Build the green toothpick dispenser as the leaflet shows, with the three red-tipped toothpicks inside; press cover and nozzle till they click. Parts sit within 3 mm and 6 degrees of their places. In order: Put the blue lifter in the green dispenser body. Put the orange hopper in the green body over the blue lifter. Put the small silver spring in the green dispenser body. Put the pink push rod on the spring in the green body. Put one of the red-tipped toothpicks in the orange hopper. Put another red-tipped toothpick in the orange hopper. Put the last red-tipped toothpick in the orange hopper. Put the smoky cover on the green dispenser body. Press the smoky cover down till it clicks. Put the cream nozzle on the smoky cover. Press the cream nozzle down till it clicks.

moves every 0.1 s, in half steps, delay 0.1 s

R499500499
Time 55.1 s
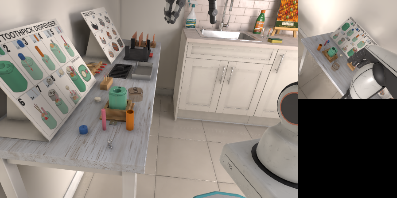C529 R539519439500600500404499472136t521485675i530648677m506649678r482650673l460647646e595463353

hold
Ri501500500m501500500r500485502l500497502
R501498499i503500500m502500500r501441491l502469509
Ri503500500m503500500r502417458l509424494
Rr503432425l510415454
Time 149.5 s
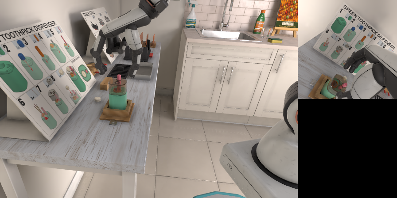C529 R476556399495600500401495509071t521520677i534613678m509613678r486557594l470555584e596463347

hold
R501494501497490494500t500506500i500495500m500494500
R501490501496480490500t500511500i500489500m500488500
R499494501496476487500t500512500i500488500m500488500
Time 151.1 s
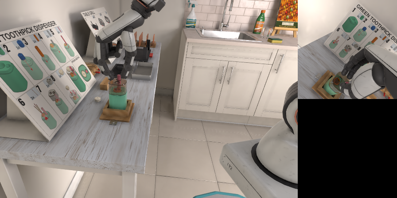C529 R476560400505600498401505490020t521546676i533587678m509587678r485557594l470555585e587464353

R501518499
R503520500i501501500
R503528500
R504534499i501503501m500502501
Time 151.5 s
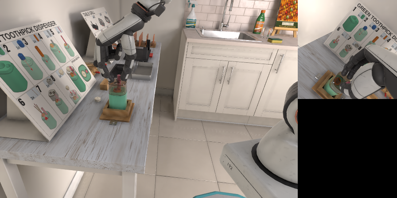C529 R476562399503600498401503490018t521545677i533584677m509585677r485557594l470555585e586464354

R504542499t500501500
R504550499i501505502m500503502
R504556499m500504502
R504558499i501506502
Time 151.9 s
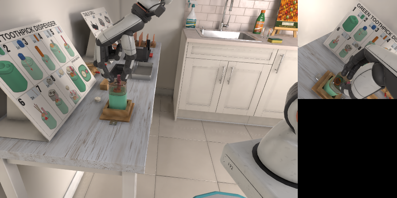C529 R475562399503600498401503490018t521545676i533584677m509585677r485557594l470555585e586464354

Rt501502500m500505502
Ri501507503m500505503
Ri501508503m500506503
hold
Ri502509503m500507503
R506554500t501499500i502514503m500511503
R506542500t501493501i501520503m499517503
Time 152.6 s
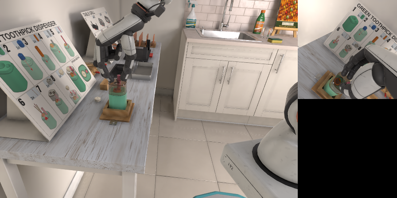C529 R475562399503600498401503490019t521545676i533584677m509586677r485557594l470555585e586464354

R506524500t501492501i501522503m499518503
R504506499t501490501i501523503m500517503
R501488499t500492501i502518502m500512503
R501472499t500499500m501505502
